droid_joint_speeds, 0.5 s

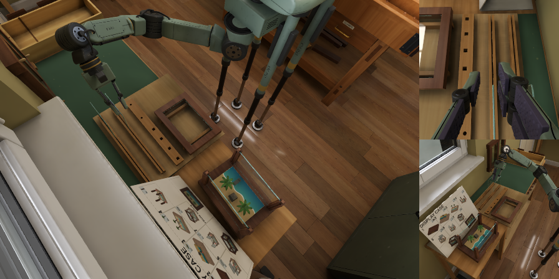R joints 53 91 -62 78 -61 99 -55, 772 -25 186, 0 61 -79, 100 0 0, 24. Torso joints 596. Base. Camera 833 483 894, -30 -27 -91, -77 64 7

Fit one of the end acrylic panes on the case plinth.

[0.07, 0.04, -0.12, -0.25, -0.01, 0.11, -0.35, 0.80, 0.001, 0.000, 0.000, 0.000]
